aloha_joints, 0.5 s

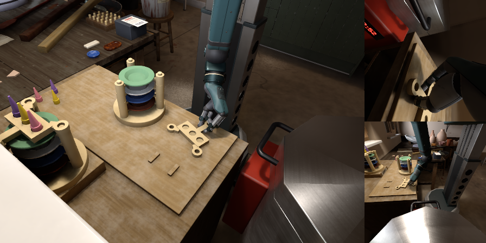R joints -32 90 108 -65 -45, 418 205 746, 48 -21 -85, 40 92 0, 6, tips 14 30 125, 16 59 125, 7 44 68. Torso joints 832. Camera 912 448 1294, -60 -40 -70, -60 80 5
[-0.553, 1.563, 1.892, -1.133, -0.791, 0.07, 0.014, 0.030, 0.125, 0.016, 0.059, 0.125, 0.007, 0.044, 0.068, 0.832]

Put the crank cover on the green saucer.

[-0.528, 1.476, 1.846, -0.851, -0.343, 0.00, 0.017, 0.036, 0.123, 0.016, 0.056, 0.125, 0.007, 0.044, 0.069, 0.832]
